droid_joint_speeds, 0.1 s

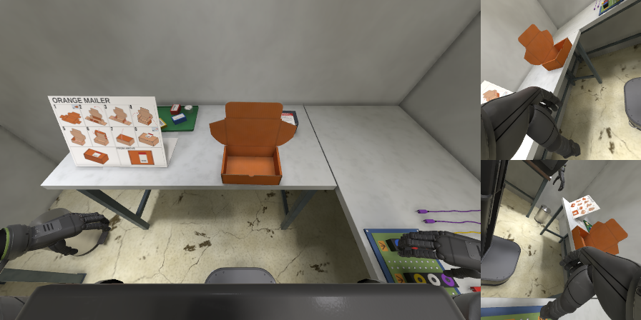R joints 83 139 -98 130 124 -68 -82, 168 -416 1024, 0 0 -100, 49 87 0, 72, tips 12 -3 104, 18 82 105, 3 82 105, -10 82 102, -23 82 89. L joints 88 133 -107 134 108 -50 -55, 225 396 988, 0 0 -100, -74 67 0, 66, tips 12 0 105, 18 -79 105, 3 -78 105, -11 -79 102, -23 -80 90. Torso joints 785. Base. Head 0 52. Camera 125 0 1449, 62 0 -78, 0 -100 0

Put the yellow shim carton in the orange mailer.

[-0.01, -0.01, 0.02, 0.03, -0.01, 0.02, 0.05, 0.11, 0.000, 0.000, 0.000, 0.000, 0.000, 0.000, 0.000, 0.000, 0.000, 0.000, 0.000, 0.000, 0.000, 0.000, 0.000, 0.01, -0.03, -0.01, -0.04, 0.02, 0.00, -0.02, 0.18, 0.000, 0.000, 0.000, 0.000, 0.000, 0.000, 0.000, 0.000, 0.000, 0.000, 0.000, 0.000, 0.000, 0.000, 0.000, 0.000, 0.032, 0.038, 0.06, 0.00, 0.00]
